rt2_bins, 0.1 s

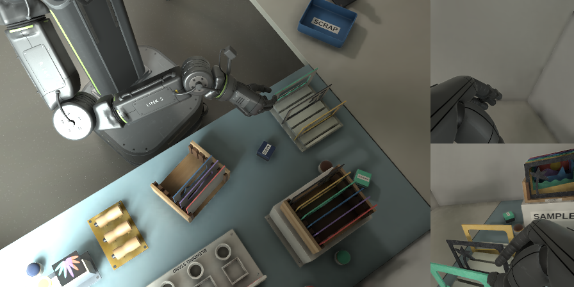R 571 55 122, 18 78 -60, 97 -26 -4, 3, tips 13 28 104, 13 50 105, 5 37 63, -8 34 56, -18 33 50. L 512 262 414, 83 -24 -50, -29 -96 -2, 81, tips 13 10 103, 18 -89 104, 3 -89 105, -11 -90 102, -24 -88 86. Base. Camera 789 -379 1030, -24 26 -94, 75 66 -1

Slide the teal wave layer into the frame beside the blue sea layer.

0 129 131 125 128 128 128 245 128 128 128 128 128 128 128 128 128 128 128 128 128 128 128 128 128 128 128 128 128 0 128 128 128 128 128 128 128 128 128 128 128 128 128 128 128 128 128 128
